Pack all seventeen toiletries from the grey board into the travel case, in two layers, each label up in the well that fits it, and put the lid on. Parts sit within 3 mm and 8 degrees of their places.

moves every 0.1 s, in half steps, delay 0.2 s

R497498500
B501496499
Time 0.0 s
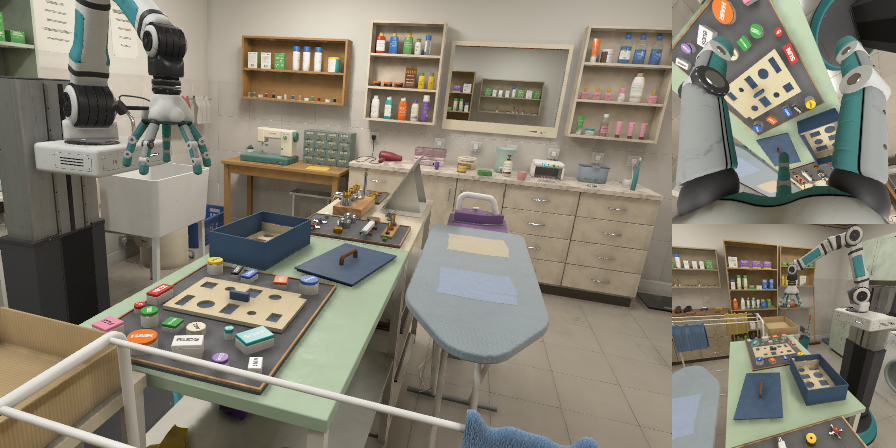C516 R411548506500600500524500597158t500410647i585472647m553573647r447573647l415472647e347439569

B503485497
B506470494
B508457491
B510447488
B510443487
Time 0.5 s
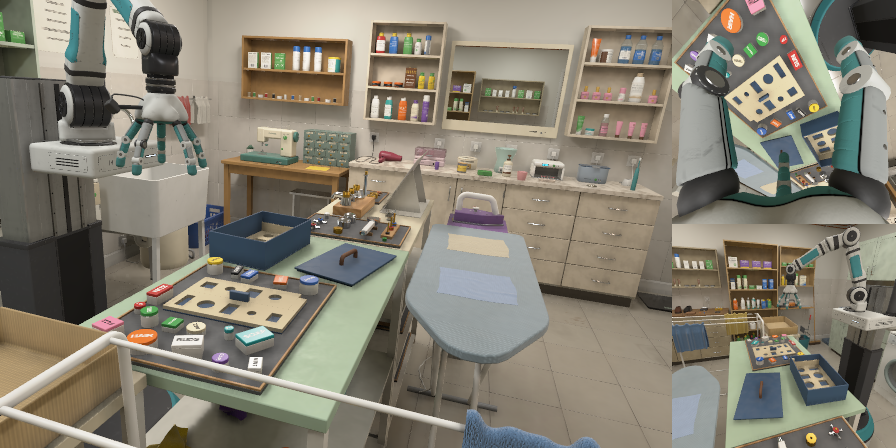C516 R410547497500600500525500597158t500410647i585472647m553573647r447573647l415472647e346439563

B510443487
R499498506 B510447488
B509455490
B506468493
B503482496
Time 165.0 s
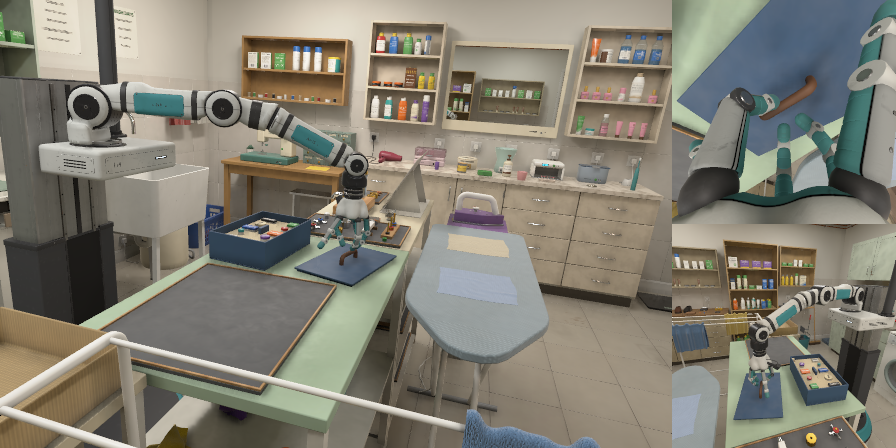C516 R520617591500600500586500448030t500477647i611465631m514518647r486518647l387464629e424519585

R500534500
R499526498
R494514499
hold
hold
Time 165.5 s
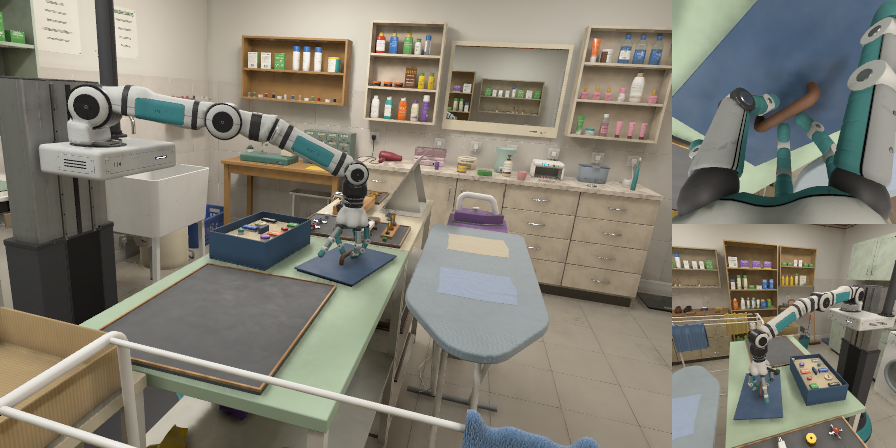C516 R521624591500600500586500448030t500477647i611465631m514518647r486518647l387464629e424528585

hold
R497496500499498498500t500502500i502499498m499499500r501499500
Rt500505500m497496500r503496500
R496496498t500505500
Rt500505500m497496500r503496500
Rt500505500i502499498m497496500r503496500
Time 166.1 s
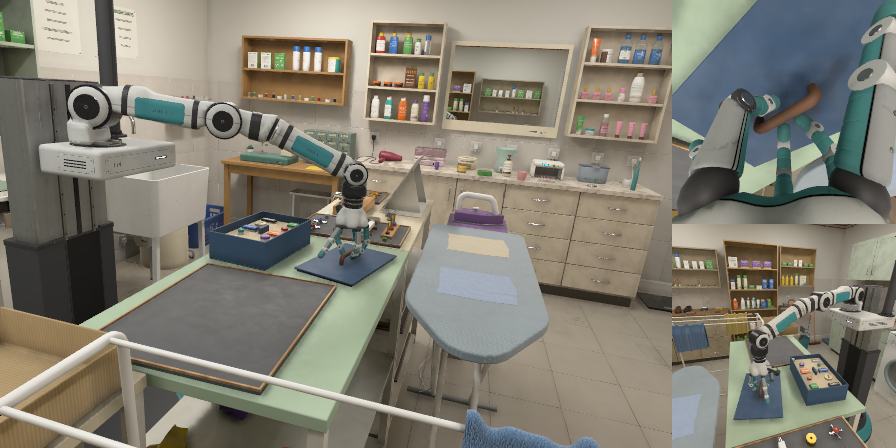C516 R521624591500600499586500449027t500479647i611464631m513517647r487518647l387464629e424527585

Rt500505500m497496500r503496500
Rt500506500m496496500r503496500
Rt500500499m499499499r504495499
Rt500507495m496494496r504495496
Rt500519487i497501502m491485489r509486489l503501502
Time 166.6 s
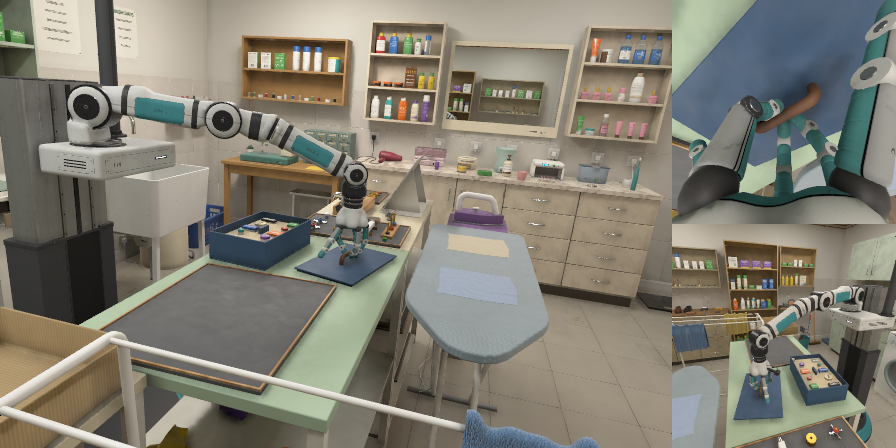C516 R521624591500600499586500449014t500486648i612464630m509513648r491512647l387464629e424527585

Rt500529479i494502505m486479483r514480483l506501505
Rt500530478i492503507m486478482r514479482l506502505
Rt500529478i494502505l506502505
R496490498i497501502r513478482l506502505
R494464499i498501501l506502505
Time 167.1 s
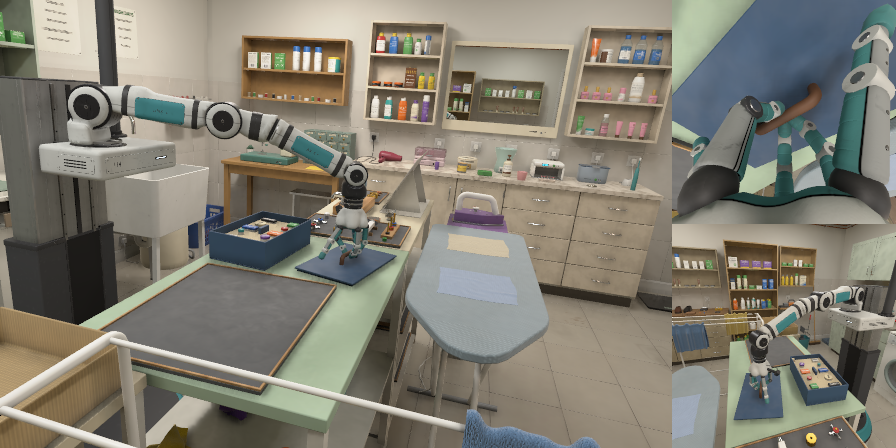C516 R521624591500600499586500449009t500488646i604466637m507511646r494511646l392465633e424527585

R493434500i498500501r512478483l506502504
R479418506502498499500i496501503l505501503
R462418509500496500500i494502503m488478483
R444424515500496500500i496501502l504501503
R427436519501496502500i499500500l505502503
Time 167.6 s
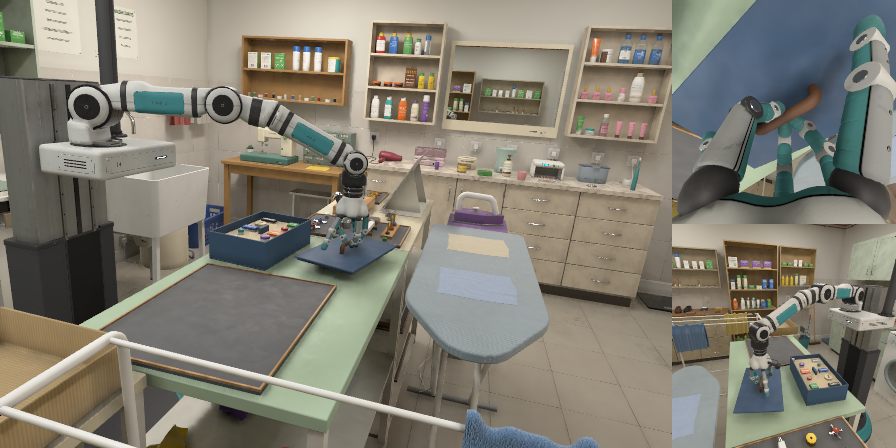C516 R520614591501600500586499449008t500488646i600467640m506511645r494510645l401468640e424513585

R414450522501496502500i497501502l503501502
R406458525500496500500i496502502l499500499
R402468526498494501500l500500499
R400476527500494503500
R400482527501496502500i497501501m489477483r511478483l503501501
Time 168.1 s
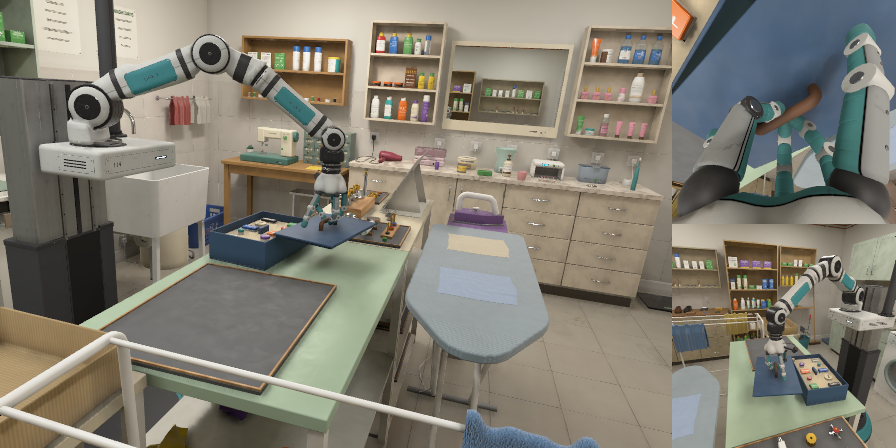C516 R500599597501600500588499453008t500488646i594469643m506510645r494510645l405469643e413481588

R400486527501496502500l505502502
R400490527501494502500
R399492528
R399494528498496501500
R399496528498494501500
